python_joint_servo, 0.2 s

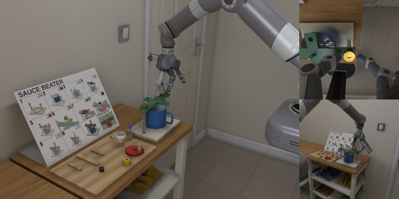R joints -10 45 -26 81 3 68 47, 695 -83 172, 0 0 -100, 5 -100 0, 37, tips 0 -32 176, 30 125 157, 0 29 178, -30 125 157. Torso joints 848. Camera -42 1059 669, 54 -75 -38, -80 -60 3
arm.servo_j([-0.168, 0.786, -0.458, 1.420, 0.044, 1.194, 0.828])
arm.gripper.move(0.037)
arm.move_thumb(0.000, -0.032, 0.176)
arm.move_index(0.030, 0.125, 0.157)
arm.move_middle(0.000, 0.029, 0.178)
arm.move_ring(-0.030, 0.125, 0.157)
torso.move(0.848)

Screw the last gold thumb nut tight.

arm.servo_j([-0.094, 0.765, -0.343, 1.419, -0.041, 1.173, 0.447])
arm.move_thumb(0.000, -0.031, 0.176)
arm.move_ring(-0.030, 0.126, 0.157)
